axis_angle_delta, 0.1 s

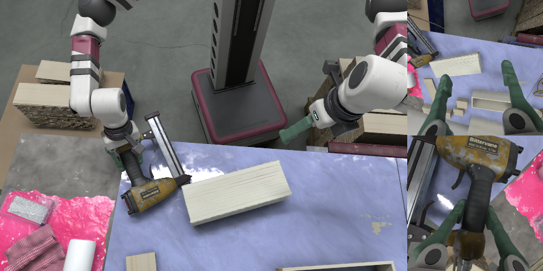R 380 -508 51, 36 -5 -93, 19 -97 13, 36. L 503 -100 278, -11 -13 -99, -5 99 -13, 100. Camera 697 -394 885, -37 12 -92, 28 96 1

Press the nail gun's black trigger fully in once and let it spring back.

right position: -0.1 0.2 3.3; rotation: 0.36 -0.93 0.00 0.6; gripper: 0.0
left position: -1.5 -1.1 -0.4; rotation: -0.76 0.59 0.28 9.2
